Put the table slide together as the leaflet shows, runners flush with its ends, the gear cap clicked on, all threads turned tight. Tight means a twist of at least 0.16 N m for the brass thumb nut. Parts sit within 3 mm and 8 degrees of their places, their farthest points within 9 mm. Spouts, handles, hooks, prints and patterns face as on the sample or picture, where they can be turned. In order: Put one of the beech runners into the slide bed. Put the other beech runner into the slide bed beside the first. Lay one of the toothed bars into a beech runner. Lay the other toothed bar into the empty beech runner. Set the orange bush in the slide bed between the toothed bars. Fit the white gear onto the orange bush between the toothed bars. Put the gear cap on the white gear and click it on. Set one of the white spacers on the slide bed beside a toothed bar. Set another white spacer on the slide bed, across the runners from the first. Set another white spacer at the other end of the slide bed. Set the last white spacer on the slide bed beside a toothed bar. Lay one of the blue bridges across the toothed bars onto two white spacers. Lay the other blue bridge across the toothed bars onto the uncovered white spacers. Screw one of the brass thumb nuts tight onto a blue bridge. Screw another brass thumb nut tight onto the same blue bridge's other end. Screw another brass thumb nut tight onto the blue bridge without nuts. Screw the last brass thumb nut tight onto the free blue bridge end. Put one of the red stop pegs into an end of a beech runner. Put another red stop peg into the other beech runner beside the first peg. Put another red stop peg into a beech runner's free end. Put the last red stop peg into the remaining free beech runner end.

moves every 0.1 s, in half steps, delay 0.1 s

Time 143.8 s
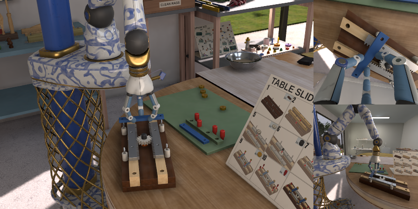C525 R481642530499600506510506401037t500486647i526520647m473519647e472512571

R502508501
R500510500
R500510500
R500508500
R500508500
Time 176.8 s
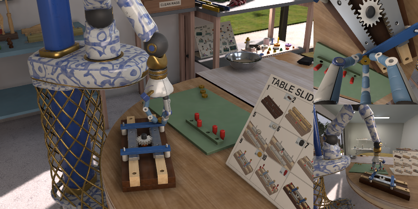C525 R495646530500600500453500588021t500482648i516509647m483510647e452520555

R500500500502608501500t500509495i489494493m511493494
R498500499502612501500t500515493i482490489m517489490
R498500499502614501500t500515492i481489488m518489489
R498500499502614501500m518488489
R499500497502614501500
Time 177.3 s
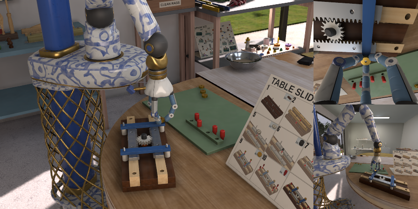C525 R495646530501600500547499588018t500484646i514509646m484510646e460517560

R500500500501612503500t500513494
R498500499499612502500i481490489
R499500497500612500500
R498500499500614500500
R498500499502612501500
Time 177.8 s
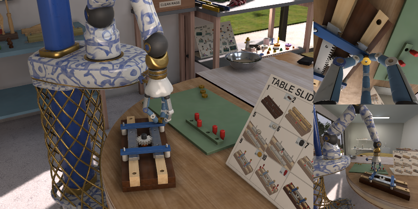C525 R496646531501600500600499496018t500485646i515508646m485510646e471515566

R498500499502612501500
R496500498500614500500i480491489m517487489
R496500500500614500500
R496500500502614501500
R496500500502612501500
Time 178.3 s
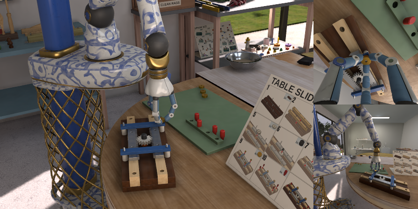C525 R496646531501600499549499413018t500485646i516508647m485510646e479515572

R496500503501612503500i479492488
R495500502501612503500
R495500502502614501500
R496500503500612500500
R496502503500614500500
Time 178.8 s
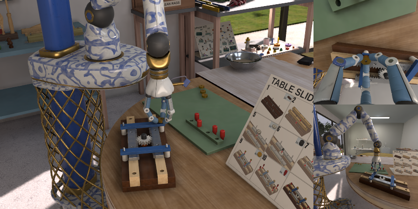C525 R497646531501600499452500413018t500484646i515509646m485510646e488517577

R496502503501612503500
R496502503501612503500
R496502503499612502500
R496502503500614500500
R497502505500612500500
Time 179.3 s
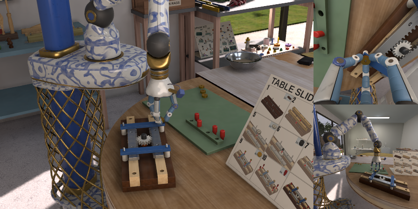C525 R497646530500600499401500485018t500484646i514509646m485509646e495520582

R498502504502614501500
R498502504501612503500
R498502504501612503500
R498502504499612502500
R498502504500606500500
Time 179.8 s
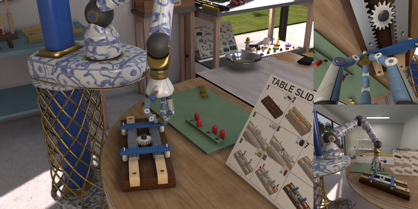C525 R497646530500600500435500576018t500484646i514509646m484509646e504526588

R500502504500568500500
hold
hold
hold
R500500500500500500500
hold
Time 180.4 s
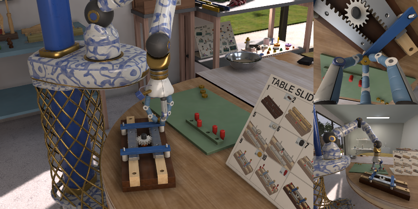C525 R497646530500600499471501596018t500484646i514509646m484509646e507529591

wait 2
R500500500500500500500
Rt500514493
Ri481490490
hold
Rt500510495i487493493m513492493
R501500503502496501500t500503499i496498498m504498498
R501500503502492501500t500499500i500501500m499500500
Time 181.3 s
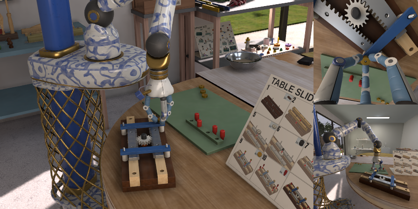C525 R497646530500600499471501596018t500484646i514509646m484509646e507529591

R501502503502484501500t500499500i501501500m499501500
R501500503502470501500t500499500i501501500m499501500
R501500503502434501500t500498500i502502500m498502500
R499500502502400501500t500494499i505503499m496503500
R500498500501382498500t500493499
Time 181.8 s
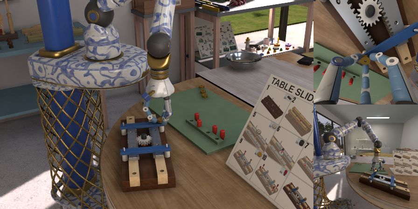C525 R497646531499600500439499579025t500480647i517510647m482510646e505528590

R500498500501380498500t500494499i504502500
R498498499501378498500t500498500
R498500499500378500500t500501501i501500501
R501498498500378500500
R501498498500378500500t500501500
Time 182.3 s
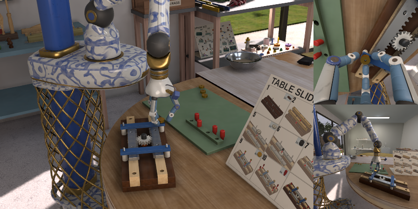C525 R497646531499600499401499484034t500474647i521513647m478513646e497521583

R500498500501378498500
R500500500503380499500
R500500500500380500500
R501498498500380500500
R500498500501378498500
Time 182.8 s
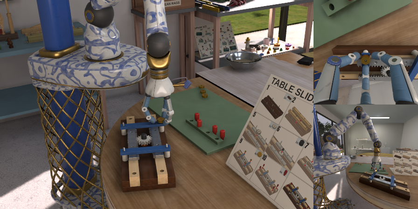C525 R497646531500600499469499405034t500475646i521512647m478513646e487517577

R498498499501380498500
R498500499500380500500
R500500500500382500500
R502500501500380500500
R500498500501380498500
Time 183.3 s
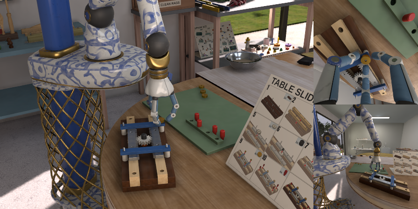C525 R496646530500600499570499429034t500475646i521512647m478513646e477515570

R500498500500380500500e470500480
R500498500500380500500
R500500500500380500500
R498500499501380498500
R500500500501380498500
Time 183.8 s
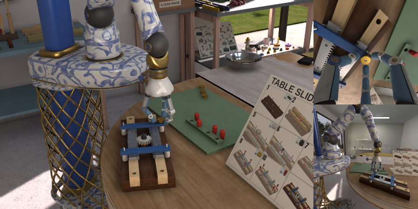C525 R496646530501600501592499539034t500475646i521512647m478513646e466515563

R500500500498380499500
R500500500498380499500
R500498500498380499500
R500498500498380499500
R500500500498378499500
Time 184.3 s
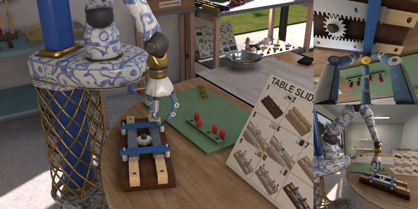C525 R496646530500600500519500598034t500475646i521512647m478513646e459517559

R500500500500380500500
R500498500500392500500e472512484
R500498500500434500500
hold
R500500500501496498500
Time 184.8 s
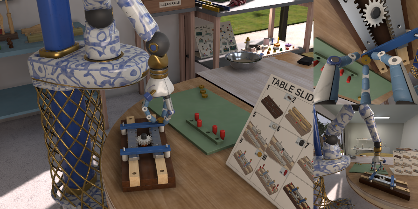C525 R496646530499600500439499580034t500475646i521512647m478513646e452520554

hold
hold
Rt500503500i497498500m502499500
R497504501t500505500i495497500m503498500
R497504501500504500500m503498500
R497504501500516500500t500505500i495497499m503498500
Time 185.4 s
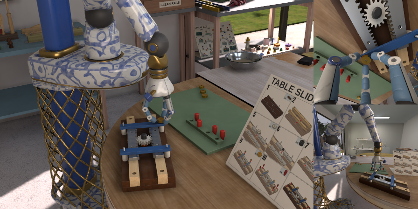C525 R495646530500600501439499579028t500479646i518511647m480512646e451520554

R500500500500534500500t500505500i495497499m504498500
R500500500500568500500t500505500i496497500
R500500500502596501500t500499500i500501500m504498500
R500500500501612503500t500504498i494497497m504497498
R500500500501614503500t500510495i487493493m511493494
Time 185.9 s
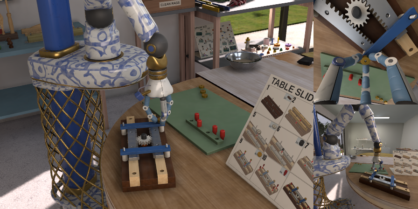C525 R495646530500600501480499598021t500482647i516509647m483510647e455519556

R498500499502612501500t500515493i481489489m517489490
R498500499500612500500t500515493i481489489m517489490
R498500499500612500500
R500500500500614500500t500513494m517488490
R499500497502614501500i481490489
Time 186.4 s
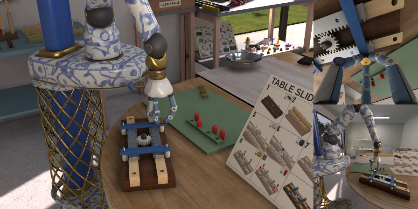C525 R495647531501600500573499569018t500484646i515508646m484510646e464516562

R498500499501612503500m517488489
R500500500501612503500
R498500499499614502500
R496500498500614500500i480491489
R496500498502614501500
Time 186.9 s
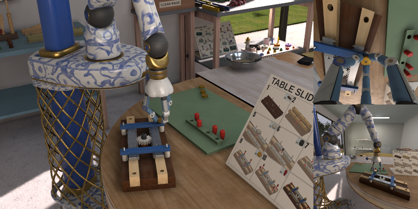C525 R496646531501600499593499464018t500485646i515507646m485511646e474515568

R498500499502612501500
R497500501502614501500
R496500500500612500500
R496500500501612503500i479492487m515487490
R495502502501612503500
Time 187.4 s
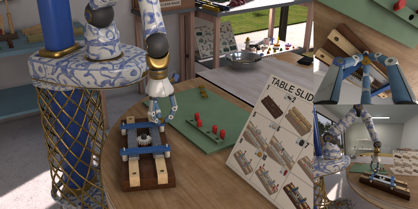C525 R497646531501600500529499404018t500484646i515508647m485510646e481516573

R496502503500612500500
R498500504500614500500i480492489
R498500504502614501500
R498502504501612503500
R496502503499614502500
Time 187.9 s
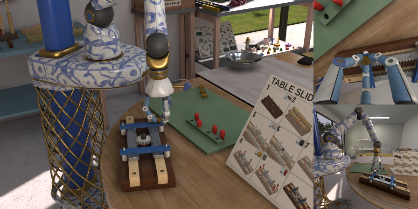C525 R497646531501600500434500425018t500484646i515508646m484510646e489518578

R498502504499612502500
R499502502500614500500i479493488
R499502502500612500500m513485491
R499502502500606500500
R500500500500492500500i477496488m511482491
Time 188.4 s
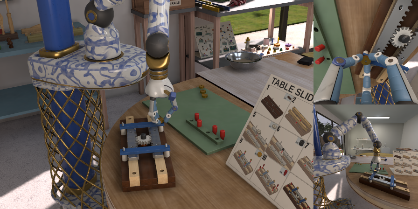C525 R497646531500600499401501516019t500484646i516506646m487513645e498522585

Rt501514493i474500488m508480491
hold
hold
hold
Rt501512494i481495490m510484492
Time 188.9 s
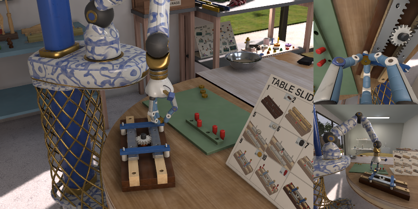C525 R497646531500600499401501512018t500484646i515507646m486512645e498522584

Rt500505498i492499497m504494498
Rt500499500i500501500m500501500
Rt500499500i501501500m499501500
R500500500500500500500t500498500i501501500m498500500
Rt500498500i501502500m497500500
Rt500496500i502502500m496501500
hold
Rt500497500i502502500m498500500
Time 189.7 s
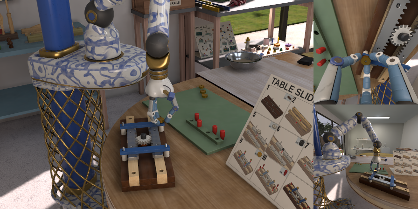C525 R497646531501600499401501512027t500479647i518509646m483514646e498522584

Rm499498501
Ri501502500m499498501
Ri501501500m499498501
Rm499499500
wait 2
R501488503500498500500
R504476509500494500500
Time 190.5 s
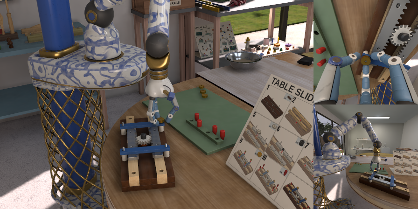C525 R497646531501600499401501512031t500477647i520511646m480512647e498522584

R516464530500474500500
R531462554500454500500
R546472577500434500500
R553488591502420501500
R555500599502414501500
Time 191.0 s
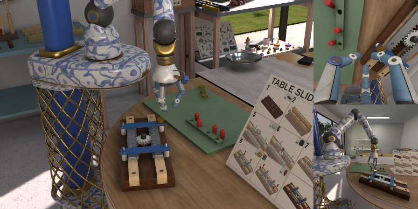C525 R504639544501600499403501475031t500477647i520511646m480512647e494514594

R556508602502414501500
R557512600500414500500
R557516600502414501500
R557518600503416499500
R555518599503416499500
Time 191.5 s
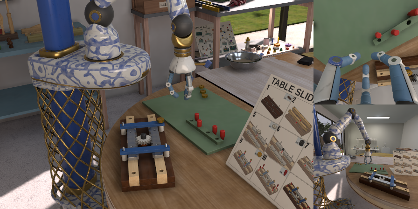C525 R521642572500600500456500410031t500477647i520511646m480512647e494511607

R556518598501416498500
R557520600500416500500
R556522598500418500500
R554524597503418499500
R550526588503424499500
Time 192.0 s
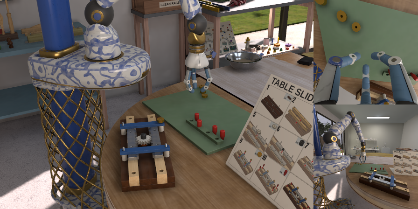C525 R535648598500600499530500404031t500477647i520511646m480512647e500514616

R542526577503434499500
R529524555501456498500
R516518530501476498500
R507510513500490500500
hold
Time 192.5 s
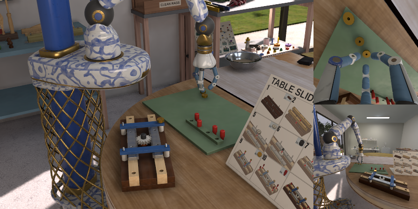C525 R542653610500600500562500421031t500477647i520511646m480512647e504519620

hold
hold
hold
R502514496
R501526494
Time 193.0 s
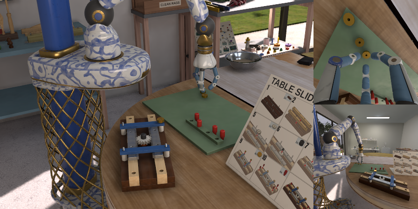C525 R542654610500600500562500421031t500477647i520511646m480512647e505520620

R502530496
R498526499
R498520499
R500514500
R500508500
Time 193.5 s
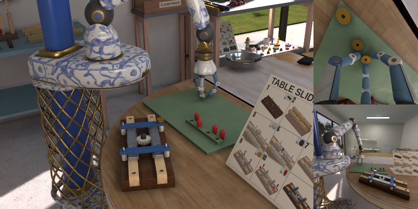C525 R543660609499600500562500421031t500477647i520511646m480512647e509525619

R500502500
hold
hold
Rt500505500i496498500m504497500
hold
Rt500505500i496498500m504497500
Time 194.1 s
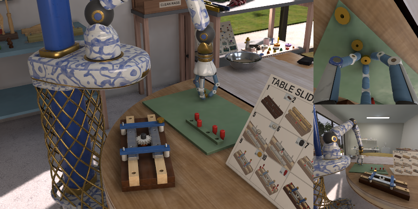C525 R543661609500600500562500421027t500479647i519511646m481511647e509525619

Rt500505500i496498500m504497500
Rt500501500i496498500m501500500
Rt500503498i496498498m504498498
Rt500509496i489494494m512493494
Rt500514493i484491490m517490490
Rt500511495i488492493m514492493
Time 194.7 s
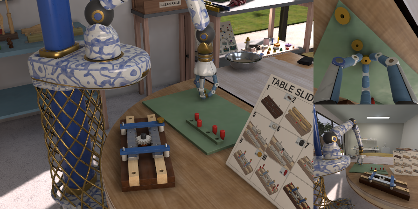C525 R543661609500600500562500421019t500483646i515509646m485509646e509525619

Rm513493493
hold
Ri487493493
hold
R497496496501496498500
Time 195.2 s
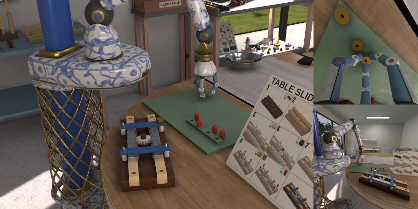C525 R543661609500600500562500421019t500483646i516509646m485509646e509525619

R493488492501492498500
R480480481500480500500
R464476464500462500500
R449474445500446500500
R437474430500432500500t500511495i485491492m515492492
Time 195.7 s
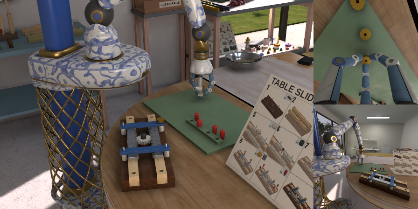C525 R537657604500600500576500435019t500483646i515509646m485509646e506521614

R430476425500424500500t500513494i484490491m516491491
R428476421500422500500t500514493i482489489m518491490
R427478423499424502500
R429480424499424502500
R429480422500422500500
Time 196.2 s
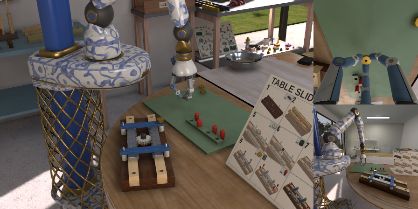C525 R517650582500600500600500504018t500484646i516509646m486509646e490512591

R428480421500422500500
R428480421500422500500
R429480422498422499500
R428482421497422501500
R428482421497422501500
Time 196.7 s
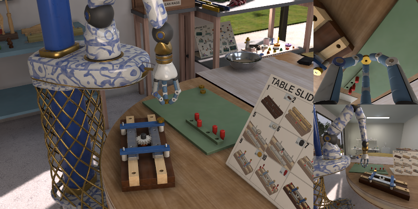C525 R498646562500600500573500568018t500484646i516509646m486509646e469508575

R428480421498422499500
R428480421498424499500e407500467
R427482419498422499500e409504472
R428486421497422501500
R430490425497426501500
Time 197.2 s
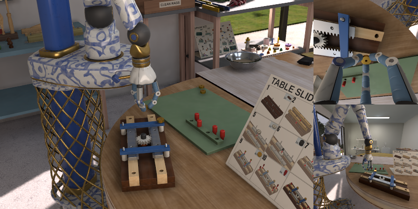C525 R480641544501600500519500598018t500484646i516509646m486509646e449508567

R437494433497434501500
R451500446500448500500
R470506467500466500500
R484506483498482499500
Rt500511495i484491491m515492492
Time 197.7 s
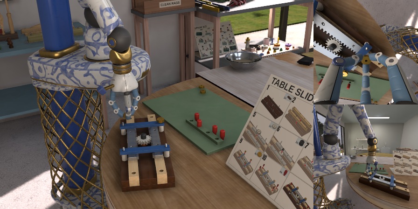C525 R467641531500600501472499596018t500484646i516509646m486509646e432513562

R500500500499500502500t500509496i486493493m512494494
hold
hold
R498500499
R495502497
